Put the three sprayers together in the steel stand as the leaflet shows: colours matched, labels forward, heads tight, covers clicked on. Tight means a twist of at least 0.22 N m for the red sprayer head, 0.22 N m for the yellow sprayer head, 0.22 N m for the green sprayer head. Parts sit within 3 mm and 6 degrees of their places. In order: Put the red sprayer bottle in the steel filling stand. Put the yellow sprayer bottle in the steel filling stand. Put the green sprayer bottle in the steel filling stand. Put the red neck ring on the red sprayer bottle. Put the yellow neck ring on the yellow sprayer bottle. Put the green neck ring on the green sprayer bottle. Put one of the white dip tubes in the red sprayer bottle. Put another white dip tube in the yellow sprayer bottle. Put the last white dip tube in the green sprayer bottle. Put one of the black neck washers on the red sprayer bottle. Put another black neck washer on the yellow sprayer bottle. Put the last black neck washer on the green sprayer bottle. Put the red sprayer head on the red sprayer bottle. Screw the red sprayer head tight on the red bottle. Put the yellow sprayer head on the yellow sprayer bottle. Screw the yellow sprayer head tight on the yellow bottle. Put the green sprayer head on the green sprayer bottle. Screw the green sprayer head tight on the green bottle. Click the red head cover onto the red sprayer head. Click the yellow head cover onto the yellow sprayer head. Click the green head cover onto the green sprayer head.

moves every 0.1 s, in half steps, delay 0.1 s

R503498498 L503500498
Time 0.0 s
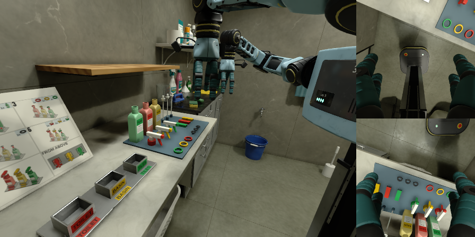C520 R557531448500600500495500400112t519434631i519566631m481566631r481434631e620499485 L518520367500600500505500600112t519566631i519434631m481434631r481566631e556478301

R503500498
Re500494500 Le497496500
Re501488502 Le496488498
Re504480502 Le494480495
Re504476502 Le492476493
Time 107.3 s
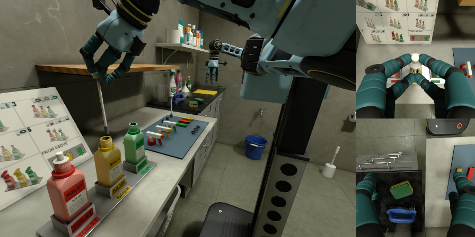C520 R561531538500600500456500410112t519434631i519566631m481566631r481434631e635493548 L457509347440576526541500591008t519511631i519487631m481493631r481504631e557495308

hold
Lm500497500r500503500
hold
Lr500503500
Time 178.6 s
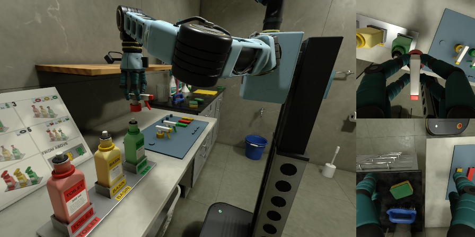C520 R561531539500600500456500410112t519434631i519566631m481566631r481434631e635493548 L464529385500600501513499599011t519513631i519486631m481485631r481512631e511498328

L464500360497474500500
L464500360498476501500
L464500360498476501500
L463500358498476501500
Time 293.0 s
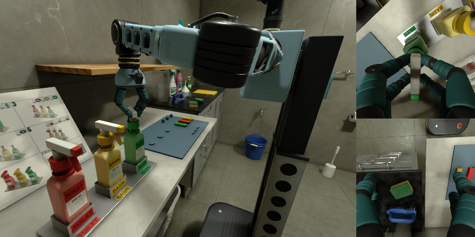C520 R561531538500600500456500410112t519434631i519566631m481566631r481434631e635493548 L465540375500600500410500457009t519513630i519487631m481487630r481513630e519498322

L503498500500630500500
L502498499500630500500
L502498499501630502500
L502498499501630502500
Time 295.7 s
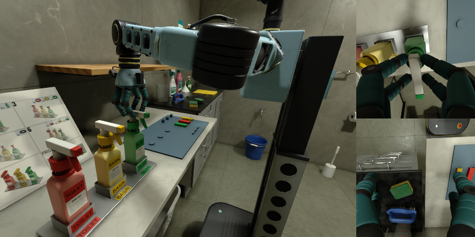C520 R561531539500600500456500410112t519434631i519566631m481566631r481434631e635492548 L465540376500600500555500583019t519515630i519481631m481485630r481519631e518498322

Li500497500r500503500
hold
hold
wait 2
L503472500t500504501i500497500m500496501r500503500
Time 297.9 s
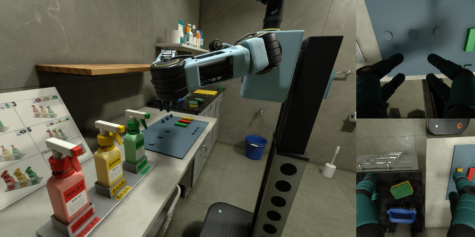C520 R561531539500600500456500410112t519434631i519566631m481566631r481434631e635493548 L491554437500600499548501588036t519526631i519474632m481474631r481526631e496512360

L553560617503494500500
L553560617
L553558617501494502500
L553558617
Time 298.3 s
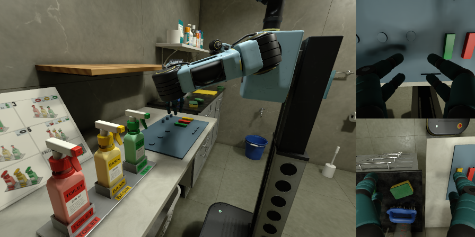C520 R561531539500600500456500410112t519434631i519566631m481566631r481434631e635493548 L500564456500600499545501589036t519526631i519474632m481474631r481526631e495518378

L552558615503494500500
L552560615503494500500
L550558612503494500500
L545550599
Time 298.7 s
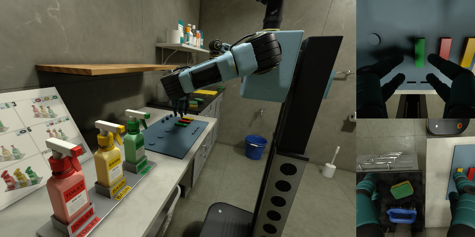C520 R561531539500600500456500410112t519434631i519566631m481566631r481434631e635493548 L508573475500600499542501591036t519526631i519474632m481474631r481526631e500521397

L538540579503496500500
L524526549
L512514523
hold
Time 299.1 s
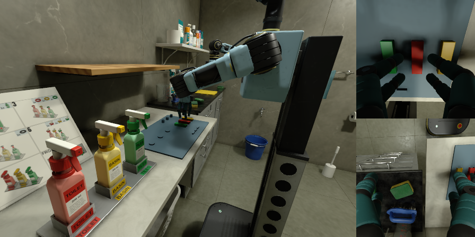C520 R561531539500600500456500410112t519434631i519566631m481566631r481434631e635493548 L514579488500600499540501591036t519526631i519474632m481474631r481526631e507522412

hold
hold
hold
L500520497
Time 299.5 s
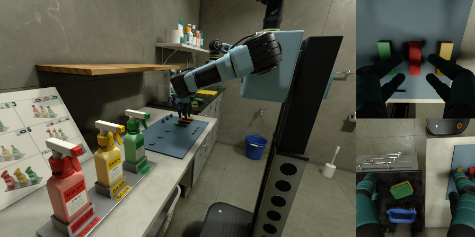C520 R561531539500600500456500410112t519434631i519566631m481566631r481434631e635493548 L514580489500600500540500592036t519526631i519474632m481474631r481526631e508522412

L499540496
L499552496
L499546496
L502532496
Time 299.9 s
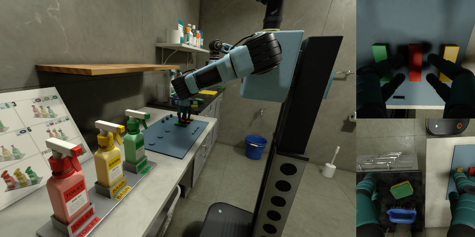C520 R561531539500600500456500410112t519434631i519566631m481566631r481434631e635493548 L514586489500600499540500592036t519526631i519474632m481474631r481526631e509524412

hold
hold
hold
hold
hold
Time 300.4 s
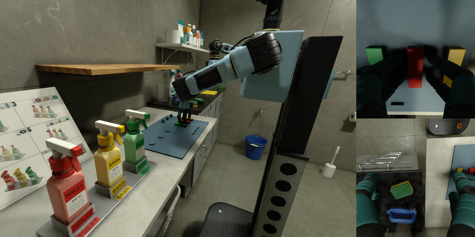C520 R561531539500600500456500410112t519434631i519566631m481566631r481434631e635493548 L514589488500600500540500592036t519526631i519474631m481474631r481526631e510526412

Li500500499
L499500496
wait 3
Lt500495500i500504501m500505500r500495500
hold
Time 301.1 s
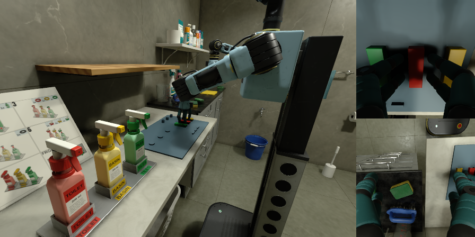C520 R561531539500600500456500410112t519434631i519566631m481566631r481434631e635493548 L514589488500600500540500592036t519526631i519474631m481474631r481527631e510526412

Lr500494500
Lt500495500i500505500m500505500r500494500
Lt500495500i500506500m500505500r500494500
Lt500495500r500494499
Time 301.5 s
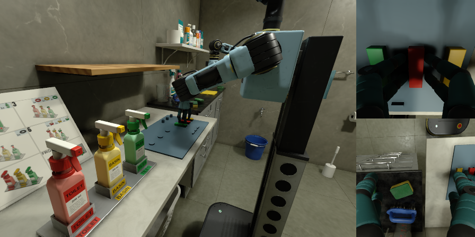C520 R561531539500600500456500410112t519434631i519566631m481566631r481434631e635493548 L514589488500600500540500592025t519519631i519478631m481480631r481523632e510526412

Lt500495500i500506499m500505500r500494499
Lt499500500i500501499m500505500r500493499
Lt500498499i500505499m500503499r500497499
Lt500494497i500511496m500509496r500491497
Lt500489496i500517494m500515494r500485494
Lt500489496i500518493m500516493r500483494
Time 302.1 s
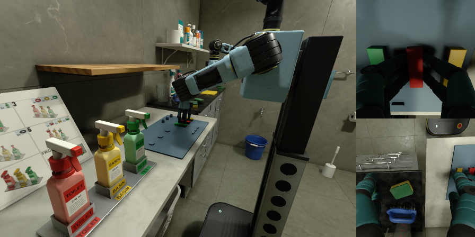C520 R561531539500600500456500410112t519434631i519566631m481566631r481434631e635493548 L514589488500600500540500592019t519516631i519481631m481483631r481519631e510526412

L500494497
L500472497
L500444493
L490422470
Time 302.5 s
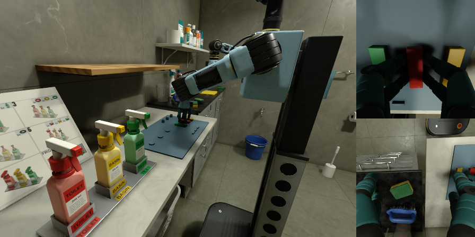C520 R561531539500600500456500410112t519434631i519566631m481566631r481434631e635493548 L514587488500600500540500591018t519516631i519482631m481484631r481518631e509525412

L478412439e460482445
L464418410
L456426389
L451436379
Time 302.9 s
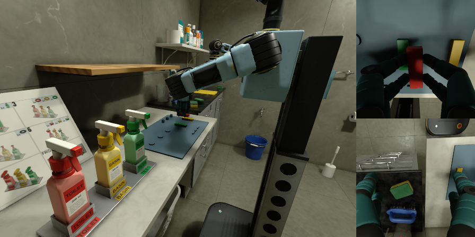C520 R561531539500600500456500410112t519434631i519566631m481566631r481434631e635492548 L510573479500600501540500591018t519516631i519482631m481484631r481518631e503522404

L451440375
L451442375
L451440375
L451440375
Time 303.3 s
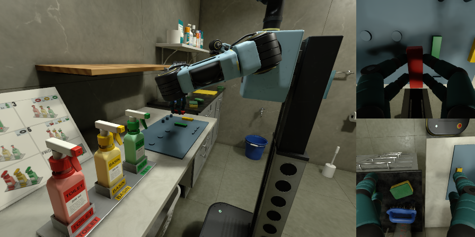C520 R561531539500600500456500410112t519434631i519566631m481566631r481434631e635493548 L502564460500600501540499592018t519516631i519482631m481484631r481518631e496519386

L449440373
L449440373
L449440373
L451442375
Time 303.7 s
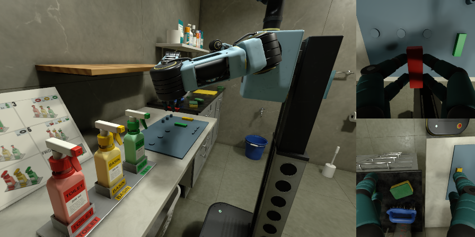C520 R561531539500600500456500410112t519434631i519566631m481566631r481434631e635493548 L494554440500600501540499592018t519516631i519482631m481484631r481518631e495514366

L451442375
L452440374
L451440372
L451440375
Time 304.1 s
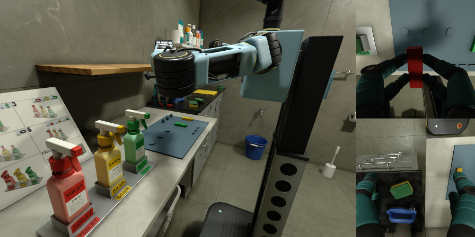C520 R561531539500600500456500410112t519434631i519566631m481566631r481434631e635493548 L486545420500600501540500592018t519516631i519482631m481484631r481518631e499508348

L451442375
L449444373
L451448372
L450458371
